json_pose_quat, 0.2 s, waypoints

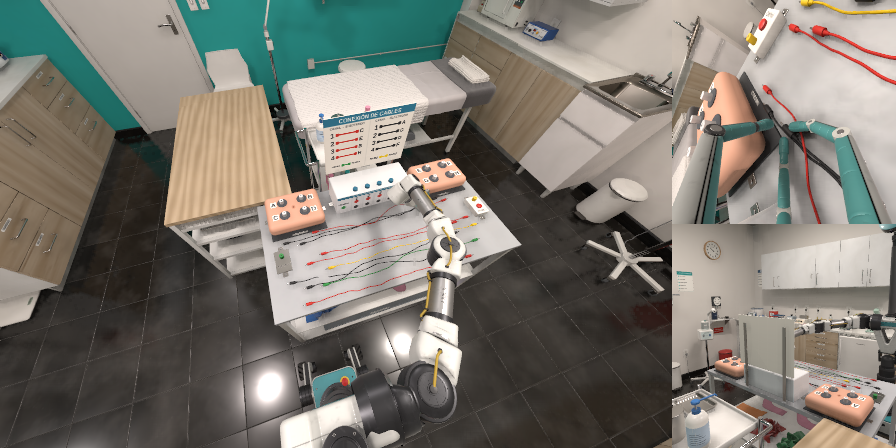R 749 -683 25, 16 -75 -64, -14 63 -76, 24, tips 0 -25 200, 13 8 200, -13 8 200. Base. Camera 151 -29 969, 53 -14 -84, -27 -96 0
{"arm": {"position": [0.749, -0.683, 0.025], "rotation": [0.043, -0.098, 0.901, -0.420], "gripper": 0.024, "thumb": [0.000, -0.025, 0.200], "index": [0.013, 0.008, 0.200], "middle": [-0.013, 0.008, 0.200]}, "base": [0.000, 0.000, 0.000]}

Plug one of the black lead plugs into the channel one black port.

{"arm": {"position": [0.749, -0.685, 0.017], "rotation": [0.045, -0.099, 0.901, -0.420], "middle": [-0.014, 0.007, 0.200]}}
